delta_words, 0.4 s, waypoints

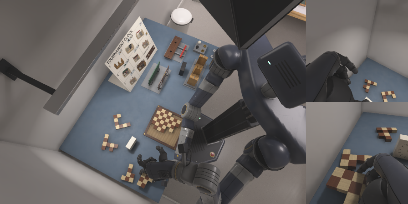R -7 1159 -49, -27 83 -49, -88 0 48, 48, tips 15 3 124, 15 86 125, 7 45 63, -10 42 56, -22 41 51. L 3 706 55, -28 77 58, 90 0 43, 39, tips 15 -10 124, 16 -83 125, 6 -44 74, -10 -40 66, -22 -40 59. Base. Camera 1208, 2 94 34, 100 -2 0

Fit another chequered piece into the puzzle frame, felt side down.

R right 16 up 22 away 25 ccw 19 close 15t501522499i502478498m500500500r500502499l501499500 L right 0 open 1t500500500i500500500m500500500r500500500l501500500 B500500500
